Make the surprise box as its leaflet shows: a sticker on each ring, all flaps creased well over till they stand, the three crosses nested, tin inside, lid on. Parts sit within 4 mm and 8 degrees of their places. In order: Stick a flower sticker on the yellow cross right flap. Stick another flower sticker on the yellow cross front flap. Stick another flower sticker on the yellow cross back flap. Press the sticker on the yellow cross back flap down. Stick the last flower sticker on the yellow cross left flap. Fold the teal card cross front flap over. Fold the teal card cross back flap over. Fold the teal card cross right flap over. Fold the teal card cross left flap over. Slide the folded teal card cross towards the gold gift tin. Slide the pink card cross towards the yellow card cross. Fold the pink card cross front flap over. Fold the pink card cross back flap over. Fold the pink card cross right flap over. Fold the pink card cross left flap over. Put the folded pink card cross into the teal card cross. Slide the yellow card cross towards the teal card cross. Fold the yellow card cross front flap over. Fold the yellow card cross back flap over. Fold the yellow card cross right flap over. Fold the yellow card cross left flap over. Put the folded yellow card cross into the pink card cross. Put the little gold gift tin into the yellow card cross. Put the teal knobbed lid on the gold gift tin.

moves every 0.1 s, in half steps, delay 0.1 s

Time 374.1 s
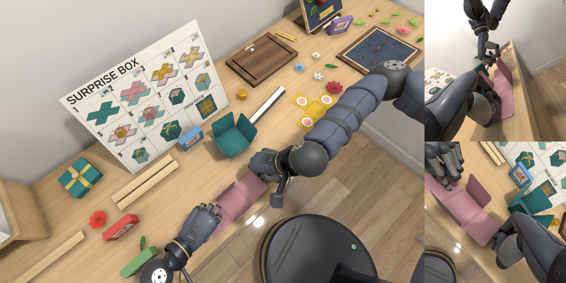C566 R532655287521597484420526554000t521544580i517546624m506544575r490540566l478539559e603607335 L498662261532586539444550434000t521456581i517452625m506457575r490460566l477461560e515643170

R494484496i499509502
R511500509
R522524520 Li498493501
R524540522i499503501 Li498494501
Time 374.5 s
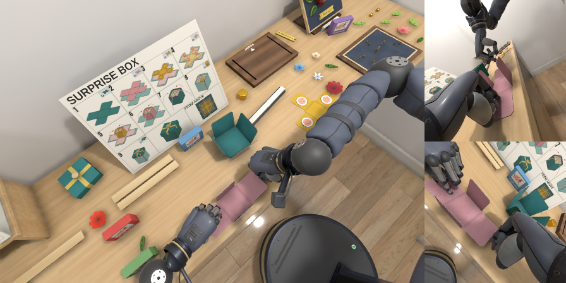C566 R533653287520597484419526553000t521544580i517550625m506544575r490540566l478539559e603605336 L498662261532586539444551434000t521456581i517449625m506457575r490460566l477461560e515643170

R513540515i500499500
R502532506i500498499 L504516504i498494501
R498518502 Li497493501
Ri500499500 Li498494501
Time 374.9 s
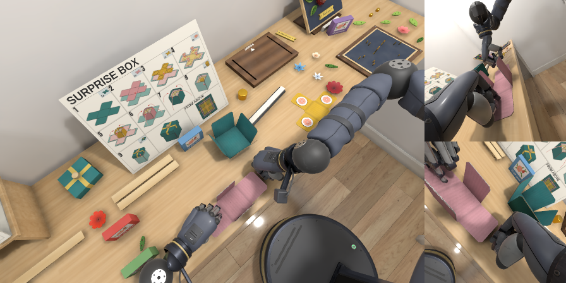C566 R536660290520597484419526553000t521544580i517548625m506544575r490540566l478539559e608608337 L498662261532586539444551434000t521456581i517450625m506457575r490460566l477461560e515643170

Ri500498500
R498500500i500499500
R496502500 L504516502
R490502495
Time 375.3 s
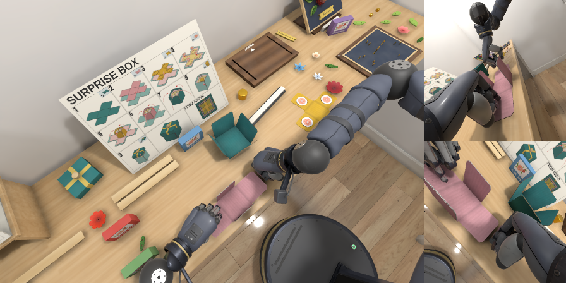C566 R536660290520597484419526553000t521544580i517547624m506544575r490540566l478539559e608609337 L498662261532586539444551434000t521456581i517450625m506457575r490460566l477461560e515643170

R485502489
R487494491
R492486497 Li498493501
R489476493498500502500i500501500
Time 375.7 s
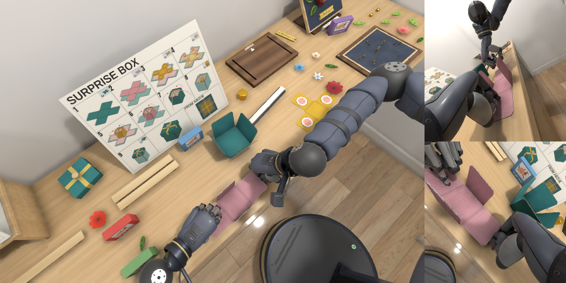C566 R533659288520597484420526554000t521544580i517547624m506544575r490540566l478539559e605609336 L498662261532586539444550434000t521456581i517450625m506457575r490460566l477461560e515643170

R485468489499500508500 Li497492501
R481466483499500516500i500502501
R478470478501502520500e490492499
R472474472504502524500 Li497492501
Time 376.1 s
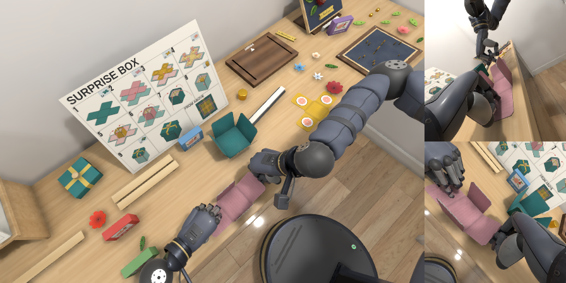C566 R530653285512598484418519554000t521544580i518546624m506544575r490540566l478539559e604608336 L498662261532586539444550434000t521456581i517450625m506457575r490460566l477461560e515643170

R465480466506502526500i499504501
R463490465502504528500
R463496465494504532500i499504501
R466502470493506535500i499504501
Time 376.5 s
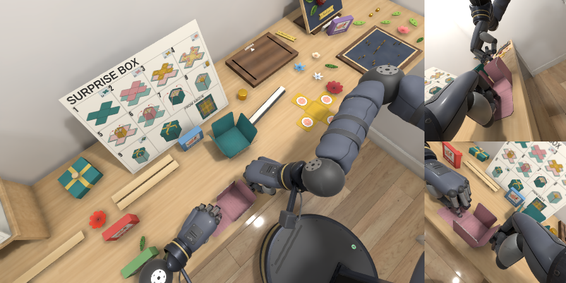C566 R522649278491599486417501556000t521544580i517547624m506544575r490540566l478539559e600609333 L498662261532586539444551434000t521456581i517449625m506457575r490460566l477461560e515643169

R472510474491506535500i499505501
R474518476488504531500
R474524480486504525500e513534487 Li498493501
R477528482489504515500i499505502
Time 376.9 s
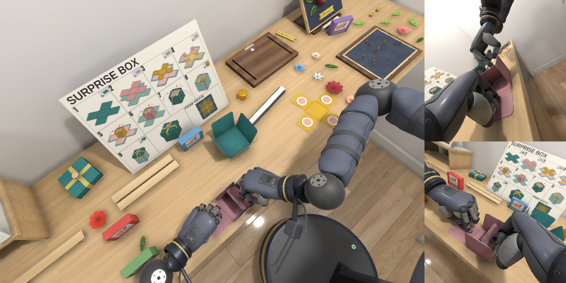C566 R515651272467592479421486560000t521544580i517547624m506544575r490540566l478539559e602617330 L498662261532586539444550434000t521456581i517449625m506457575r490460566l477461560e515643169

R483528487494502506500 Li498494501
R500530504i500501500
R519534519i500499500
R526530524498500500500i501495498
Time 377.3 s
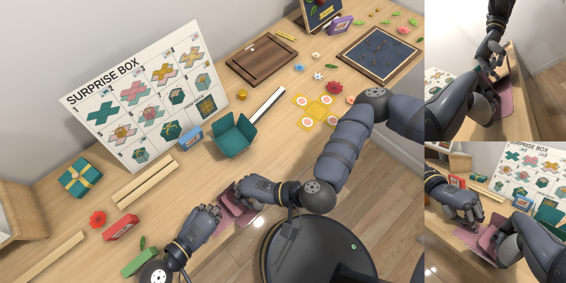C566 R513657270462589476423484561000t521544580i517550625m506544575r490540566l478539559e603622328 L498662261532586539444551434000t521456581i517449625m506457575r490460566l477461560e515643170

R522522520i501495498
R513518515i500498499 Li498494501
R507518510i500501501 L504514504
R502518504 L504508504
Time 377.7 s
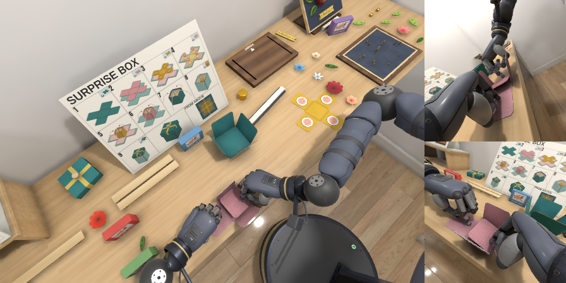C566 R517660274461589475423484561000t521544580i518545623m506544575r490540566l478539559e610623330 L498662261532586539444550434000t521456581i517450625m506457575r490460566l477461560e515643170

Ri500501501 L504500504
Ri499504501 L502488504
R502516502 L500476502498500500500
Ri499504501 L496480496488492505500i500501500
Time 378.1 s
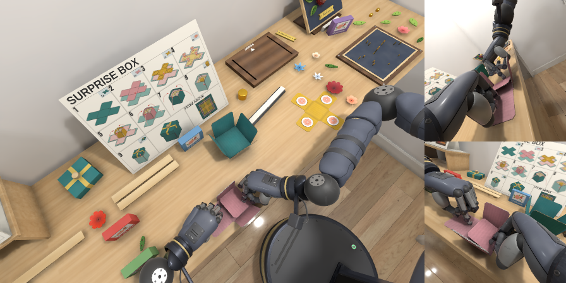C566 R518661274461589475423484561000t521544580i518544623m506544575r490540566l478539559e611624330 L498659261532587538444550434000t521456581i517448626m506457575r490460566l477461560e514642170

Ri499504501 L491490493477482510500i500503499
Ri499505502 L489494491473478510500
L489496491473478510500i500502499
Ri499506502 L489496493471478510500i500501500
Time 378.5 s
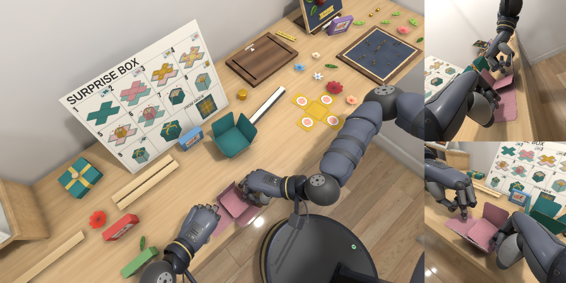C566 R518661274461589475423484561000t521544580i518544623m506544575r490540566l478539559e611624330 L497658259522594526451534420000t521456581i517451625m506457575r490460566l477461560e513640166

Ri498508502 L487496493471478512500i500501500
L487496491473478512500
L489498491473478510500
L489498493475476508500
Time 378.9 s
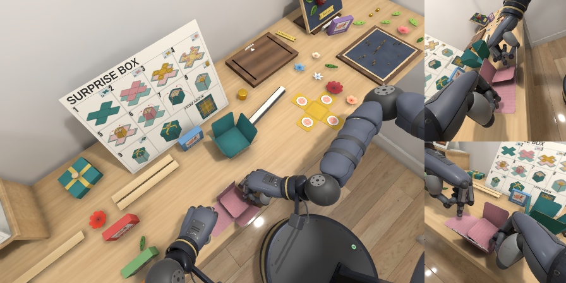C566 R518661274461589475423484561000t521544580i518545624m506544575r490540566l478539559e611624330 L494657256511599508464511407000t521456581i517452625m506457575r490460566l477461560e509636164

Ri498508502 L489498493478474506500
L491496493482470503500
Ri498509503 L491498493486466503500
L491498493486466503500
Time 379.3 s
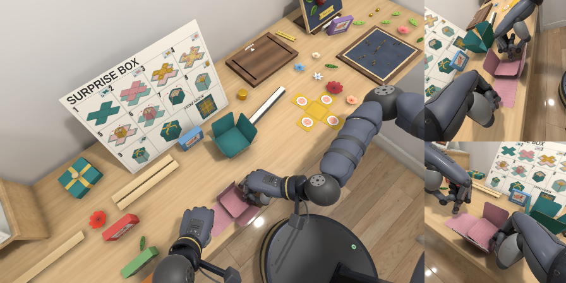C566 R518661274461589475423484561000t521544580i518545624m506544575r490540566l478539559e611624330 L492656254507600494485495401000t521456581i517452624m506457575r490460566l477461560e507634164

Ri498509503 L491500491486466501500
Ri498510503 L489498491488466501500
Ri498511503 L489498493488466501500
Ri498510503 L491498493486466501500
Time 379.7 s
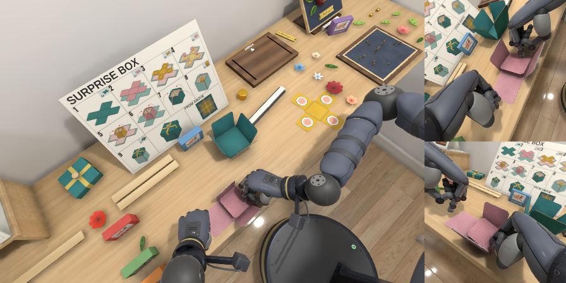C566 R518660274461589475423484561000t521544580i518546624m506544575r490540566l478539559e611624330 L490655251508599486511485402000t521456581i517452624m506457575r490460566l477461560e506633163

Ri498510503 L491498493486466501500
Ri498511503 L489498491486466501500
L489502493488468501500
L494518494492480503500
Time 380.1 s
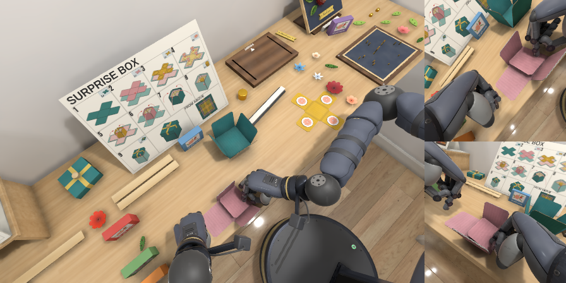C566 R518660274461589475423484561000t521544580i517547624m506544575r490540566l478539559e611624330 L488655249513597478539475411000t521456581i517452624m506457575r490460566l477461560e506633166

L496532498
L496534500
L498528502
L500516504
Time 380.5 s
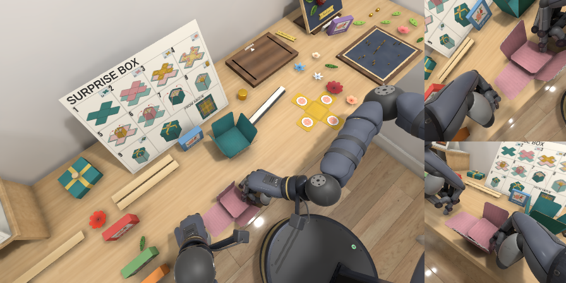C566 R518660274461589475423484561000t521544580i517547624m506544575r490540566l478539559e611624330 L488661248512597477542474413000t521456581i517452624m506457575r490460566l477461560e507634165

L504508506
L507504508i500499500
L509504509500500498500i500498501
L511504513
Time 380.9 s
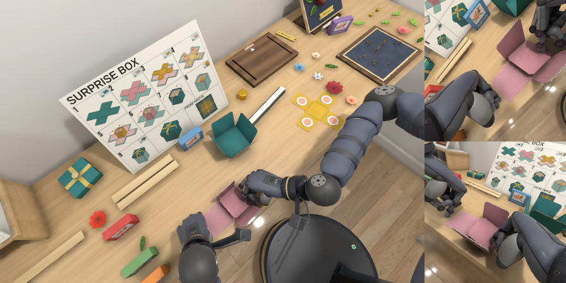C566 R518660274461589475423484561000t521544580i517547624m506544575r490540566l478539559e611624330 L490661249512597477542474413000t521456580i518454624m506457575r490460566l477461560e508635165

L511502513
Ri498511503 L509502511
L511500511i499496501
R496516502500500498500 L511496511
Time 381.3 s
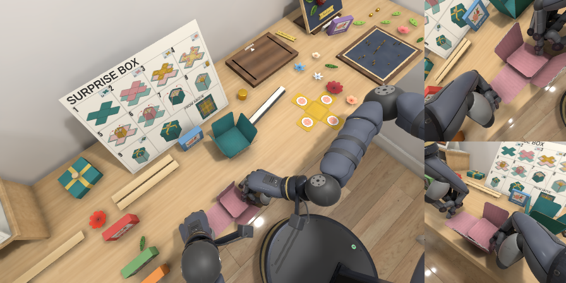C566 R518660274461589475423484561000t521544580i517547624m506544575r490540566l478539559e611624330 L491661250512596477542474413000t521456581i518455624m506457575r490460566l477461560e508635167

L511490513i499496501
L511486513
L511484513
L513478515i499495502
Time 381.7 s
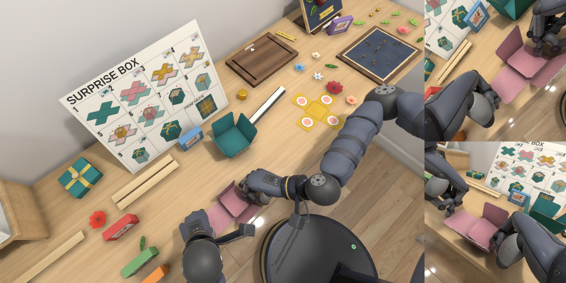C566 R518660274461589476423483561000t521544580i517547624m506544575r490540566l478539559e611624330 L491659251512596476543474413000t521456580i518455624m506457575r490460566l477461560e507635168

L517472517
L521472518i499494502
L521476518i499493502
L507490508
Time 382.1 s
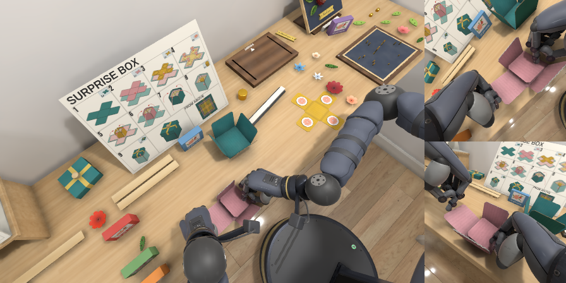C566 R518660274461589476423483561000t521544580i517547624m506544575r490540566l478539559e611623330 L493652252512597477543474413000t521456581i518455623m506457575r490460566l477461560e506633170

L489504493i498491503
L477526484i499492502
L472540480
L483542487i500501500
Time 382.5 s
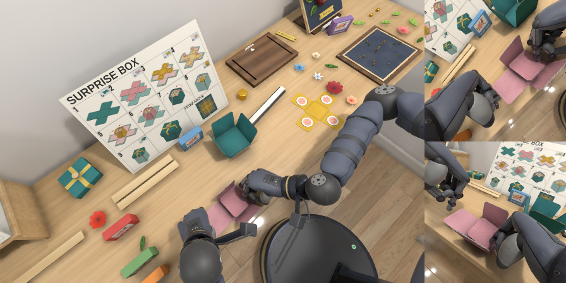C566 R518660274461589475423483561000t521544580i517547624m506544575r490540566l478539559e611624330 L491655251513597477542474413000t521456581i517450625m506457575r490460566l477461560e506633169

L494532498
Ri498510502 L498520502i500501500
hold
Ri498512503
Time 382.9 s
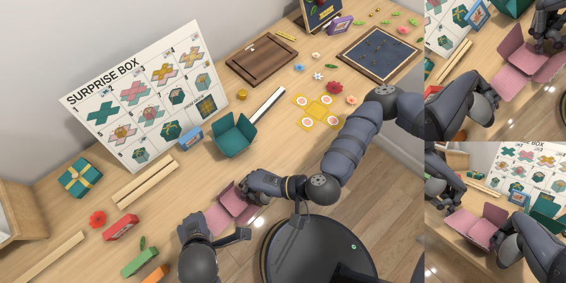C566 R518660274461589475423483561000t521544580i517548624m506544575r490540566l478539559e611624330 L490660249513597477542474413000t521456581i517452625m506457575r490460566l477461560e507635166

R498516500i498509502
Ri498507502e496498500
Ri499505502
Ri499503502 L496502502
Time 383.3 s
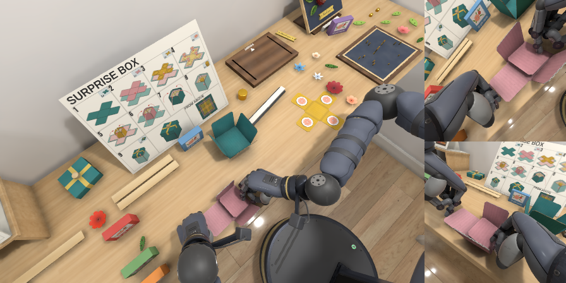C566 R518660274461589475423483561000t521544580i517549624m506544575r490540566l478539559e611623331 L490660249513597477542474413000t521456581i517453624m506457575r490460566l477461560e507635166

Ri499503501 L496502502
Ri499506502
Ri499504501
Ri499505502
Ri499504501
R500512502500498496500i499502501 L496502500502498500500
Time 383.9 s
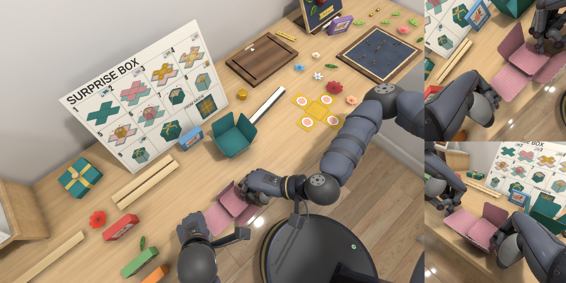C566 R518660274461589475423483561000t521544580i517547624m506544575r490540566l478539559e611623331 L489660250513597477542474413000t521456581i517453624m506457575r490460566l477461560e507635166

R499502508500496496500i500501500 L496500498506496498500
R503498512500496498500i500497499 L496500498508496497500
R507494514i500499499
R511494511 L502498502
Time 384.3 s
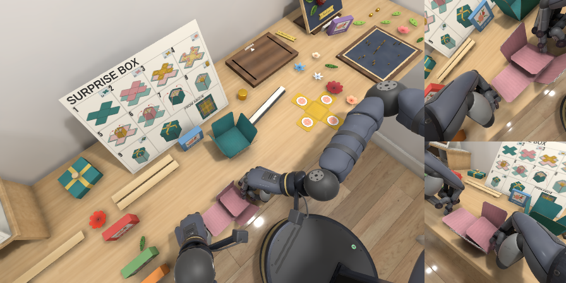C566 R518660276463589474421485559000t521544580i518546623m506544575r490540566l478539559e612622332 L488661250514597481543477413000t521456581i517453624m506457575r490460566l477461560e508635164

R511498509i500502501 L506498506
R507502508i500501501 L511490509504500498500
R502502504 L511474509514502493500
Ri499503501 L513464509520504493500
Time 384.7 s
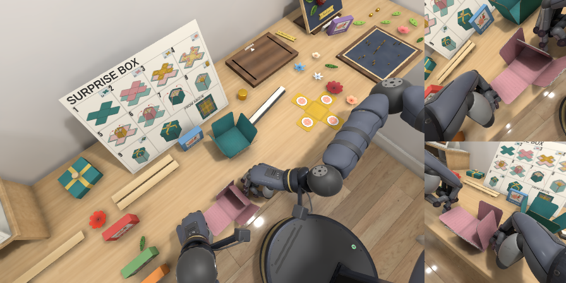C566 R520660278463589474421484559000t521544580i518547624m506544575r490540566l478539559e615621333 L490658251516597484543479412000t521456581i517453624m506457575r490460566l477461560e508636165

Ri499503501 L519462513520506499500
L525464518514506505500
Ri499502501 L530470524507508514500
L532478526503506518500
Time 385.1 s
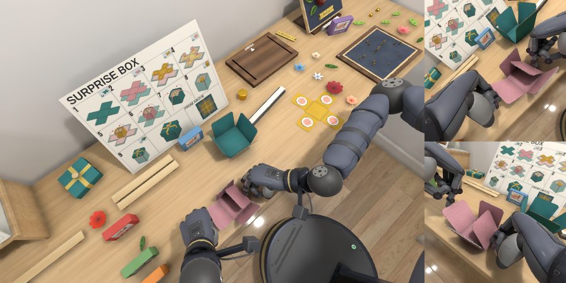C566 R520660278463589474421484559000t521544580i517549625m506544575r490540566l478539559e615621333 L494650255514599496539490408000t521456581i517453624m506457575r490460566l477461560e509636164

Ri500499500 L532486526505502514500i500498501
Ri500497499 L526498520510498503500
Ri501496499 L517510513517494489500
L511518507522490478500
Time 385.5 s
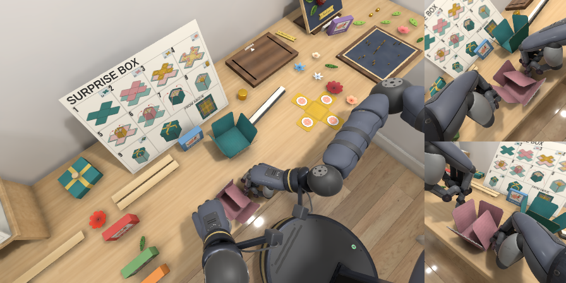C566 R520660278463589474421484559000t521544580i517548625m506544575r490540566l478539559e615621333 L500648260508600502539499408000t521456581i517452625m506457575r490460566l477461560e510637167

L506518504524488476500
R502502502 L508514505526488478500
R504506506i499501500 L515510509527488482500i500501500
R506508506 L517508513525492486500
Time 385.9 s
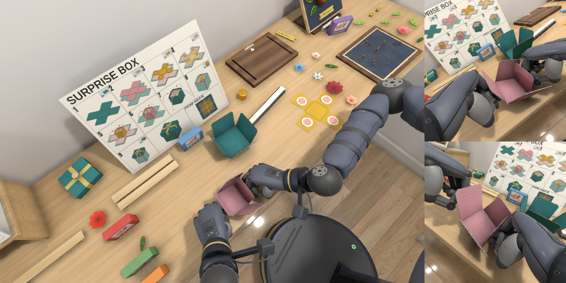C566 R520660278463589474421484559000t521544580i518546624m506544575r490540566l478539559e615621333 L503652262523595522547509412000t521456581i517451625m506457575r490460566l477461560e517643161

R508508505 L517510515519494489500
R508506505 L519512515512496493500
R509502507i500502501 L521514516
R509500507 L521518518
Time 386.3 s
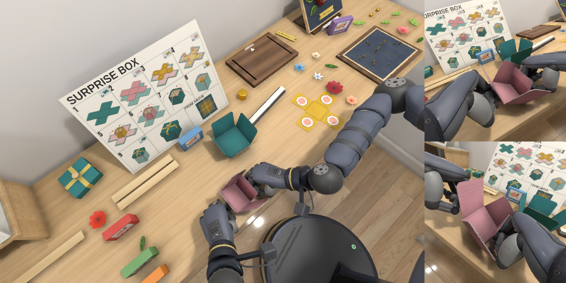C566 R522662279463589474421484559000t521544580i518545624m506544575r490540566l478539559e617621334 L507653266529589535552516416000t521456581i518453624m506457575r490460566l477461560e524648158

L517520515
Ri499502501 L513520511
L511520509
Ri499502501 L506516506
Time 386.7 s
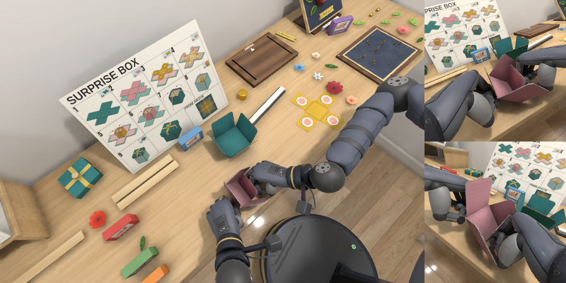C566 R523661280463589474421484559000t521544580i517547624m506544575r490540566l478539559e619621335 L511658269529589534552516416000t521456581i518453624m506457575r490460566l477461560e527651160

hold
hold
L500500500
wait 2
Ri499502501
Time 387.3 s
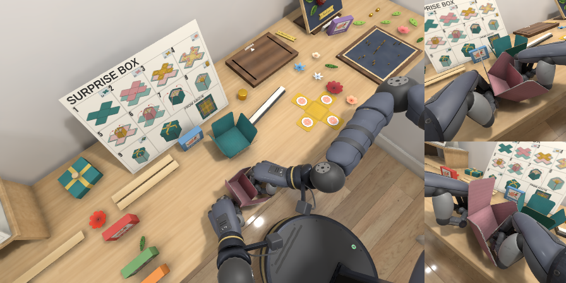C566 R523661280463589474421484559000t521544580i517547624m506544575r490540566l478539559e619621335 L512659270529589534552516416000t521456581i518453624m506457575r490460566l477461560e528651161

hold
hold
hold
hold
hold
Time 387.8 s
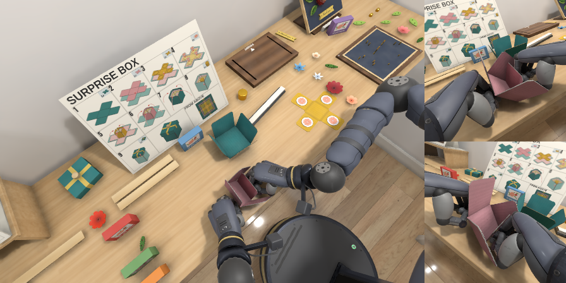C566 R523661280463589474421484559000t521544580i517548625m506544575r490540566l478539559e619621335 L512659270529589534552516416000t521456581i518453624m506457575r490460566l477461560e528651161

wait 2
L498494500
Ri500501500 L496482498
L489470491
Ri500502501 L483466483
R502498502i499504501 L474468478494502502500
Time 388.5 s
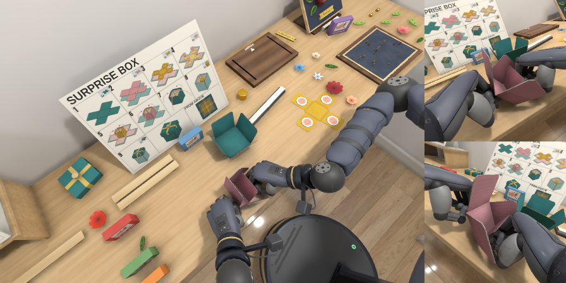C566 R523661280463589474421484559000t521544580i517548624m506544575r490540566l478539559e619621335 L510656269529589534552516416000t521456581i518453624m506457575r490460566l477461560e526650161

R509494507i499502501 L468470474485506509500
R515478517i500498499e515478515 L462466471481508515500
R522458522e520466521 L458462469483508519500
R519458517 L466468474489506515500
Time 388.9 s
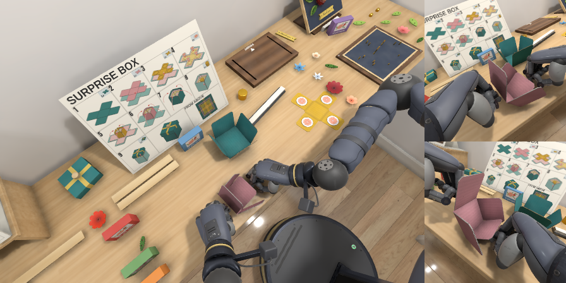C566 R525659282463589474421484559000t521544580i517549625m506544575r490540566l478539559e621618336 L503649263523594525548511413000t521456581i518453624m506457575r490460566l477461560e518644160

Ri500499500 L485484487495502508500
R502496502i500498500 L496498496498500502500
R500500500i500499500
L500500502
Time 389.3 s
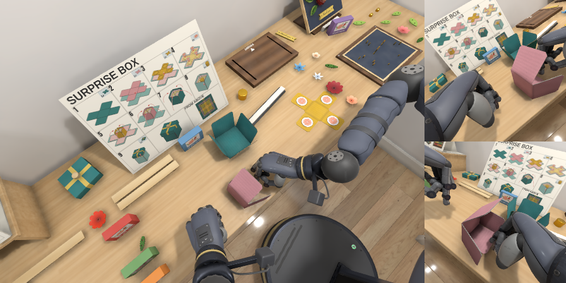C566 R527654284463589474421484559000t521544580i517547624m506544575r490540566l478539559e623615338 L498645259517597520545510411000t521456581i518453624m506457575r490460566l477461560e514640159

Ri500501500
hold
R502498498 L504498500
hold
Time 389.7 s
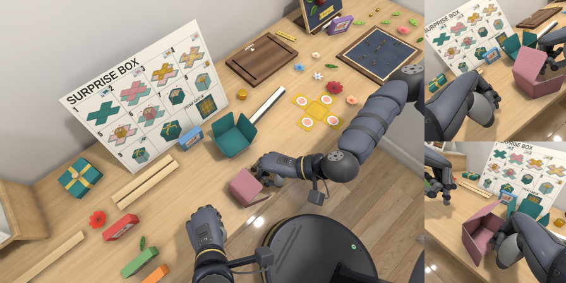C566 R527654284463589474421484559000t521544580i518546624m506544575r490540566l478539559e623615338 L499645259517597520545510411000t521456581i518453624m506457575r490460566l477461560e514640160

Ri500502501
R500500498
hold
R500498500502500498500 L498500498
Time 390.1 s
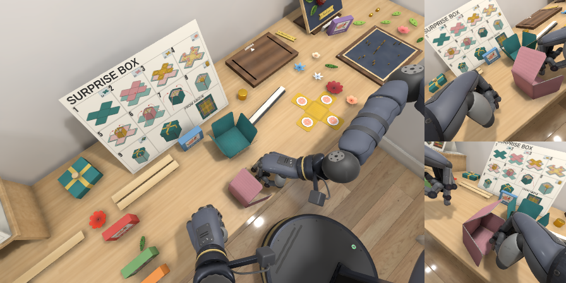C566 R527654284463589474421484559000t521544580i518547624m506544575r490540566l478539559e623615338 L499644259517597520545510411000t521456581i518453624m506457575r490460566l477461560e514640160

R502490504505498490500 L481502483494502500500
R503482508509496479500 L461506465486502501500
R503478508512494473500 L451508455482502499500
R503478508512494471500 L449510456482502499500
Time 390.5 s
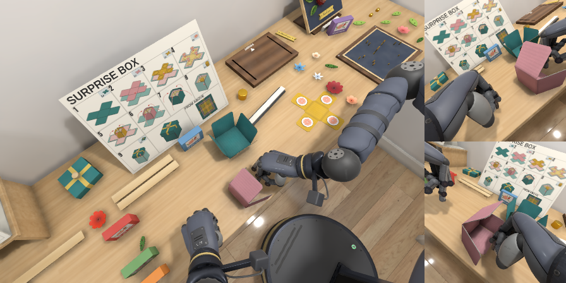C566 R528652285470593477419489558000t521544580i518548625m506544575r490540566l478539559e620612339 L495645255517597514544506410000t521456581i518453624m506457575r490460566l477461560e512638158

R503474508510494473500 L451508457484502499500
R500470506510494475500e458456501 L453508457484502499500
R496450498507496485500e462454501 L451508455482502501500
R489430491 L453508457482502501500
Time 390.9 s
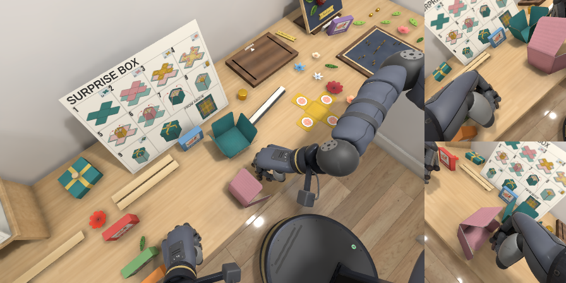C566 R529646287491598484415501553000t521544580i518548625m506544575r490540566l478539559e611603340 L484647245518598501543494410000t521456581i518453624m506457575r490460566l477461560e508632154

R481444481502500498500 L470504472
R472474476
R470490472 L500500500498500500500
R470492472 L500500502
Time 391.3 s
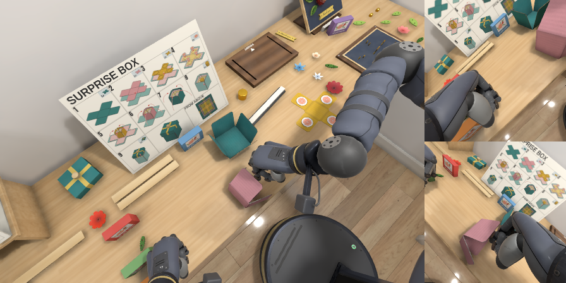C566 R525635283494599486415502553000t521544580i518548625m506544575r490540566l478539559e602597338 L477648238518598494542487410000t521456581i518453624m506457575r490460566l477461560e506629152

R470492472
R468492472
R468494470
R470498470e464494479
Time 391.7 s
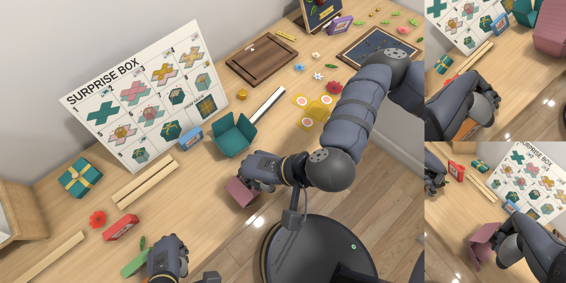C566 R518634277494599486415502553000t521544580i518548625m506544575r490540566l478539559e593597333 L477648239518598493542486410000t521456581i518453624m506457575r490460566l477461560e505629153

R470502472
R470504472
R470508472
R470510472
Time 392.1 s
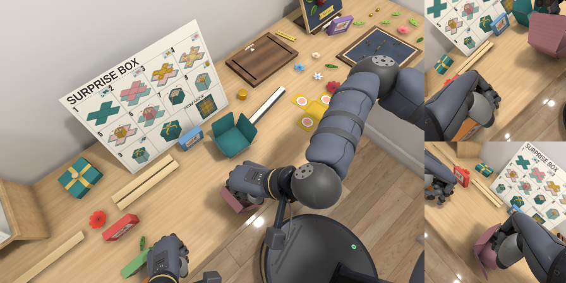C566 R512634270494599486415502553000t521544580i518548625m506544575r490540566l478539559e585596328 L477648239518598493542486410000t521456581i518453624m506457575r490460566l477461560e506629153

R470510470
R472510472
R481506483
R494502494
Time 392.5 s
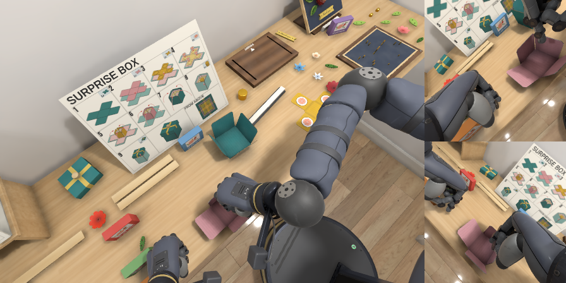C566 R505636264494599486415502553000t521544580i518548625m506544575r490540566l478539559e579598321 L477648239518598493542486410000t521456581i518453624m506457575r490460566l477461560e506629153

hold
hold
hold
hold
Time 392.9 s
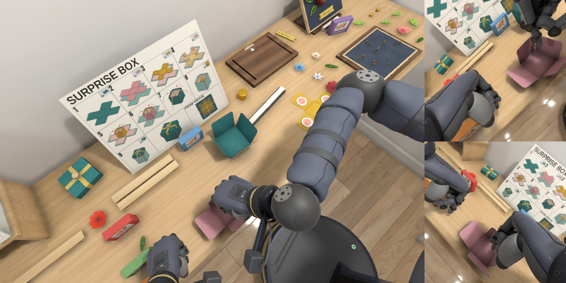C566 R504636263494599486415502553000t521544580i518548625m506544575r490540566l478539559e578598321 L477648239518598493542486410000t521456581i518453624m506457575r490460566l477461560e506629153

L500500498
hold
L500500500
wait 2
R528504524495504512500e539508533 L509506509
R554508546492506527500 L519512519500502500500
